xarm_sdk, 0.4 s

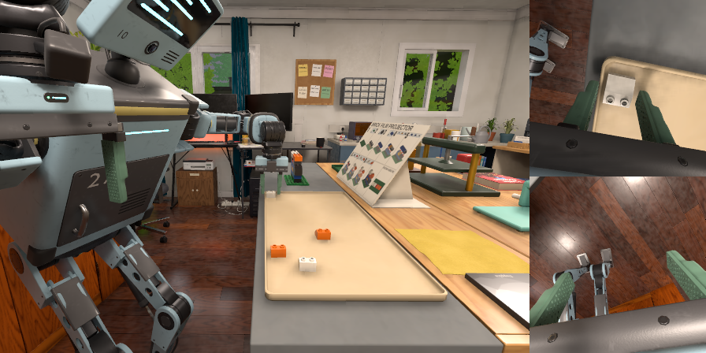R 404 -299 1002, -1 0 -100, 0 -100 0, 110. L 354 371 830, -1 -1 -100, 92 38 -1, 45. Base. Camera 689 -438 1097, -39 89 -24, 91 41 1
right.set_servo_cartesian([404.1, -298.8, 1002.2, -179.8, 0.4, 0.0])
right.set_gripper_position(850)
left.set_servo_cartesian([353.8, 371.2, 829.8, -179.3, 0.0, 112.6])
left.set_gripper_position(351)
base.move(0.0, 0.0, 0.0)

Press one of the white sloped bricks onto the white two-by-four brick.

right.set_servo_cartesian([404.0, -298.6, 1002.3, -179.8, 0.4, 0.0])
left.set_servo_cartesian([353.8, 371.1, 829.9, -179.3, 0.0, 112.5])
left.set_gripper_position(65)
